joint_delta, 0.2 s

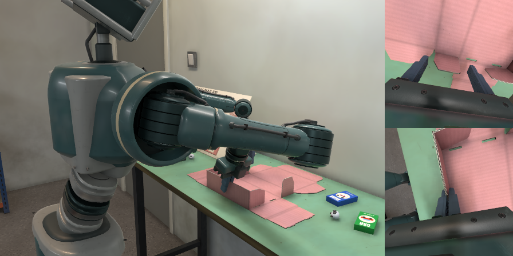R joints 76 26 -97 102 79 -58 -13, 409 15 36, 2 38 -93, 100 0 2, 2. L joints 83 18 -97 61 89 -79 -46, 575 117 52, 0 1 -100, -100 0 0, 85. Torso joints 380. Base. Camera -277 -779 504, 56 79 -25, 82 -58 -1

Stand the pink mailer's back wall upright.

R488497493486501507486498 L490514499524492508507500 T499 B500500500
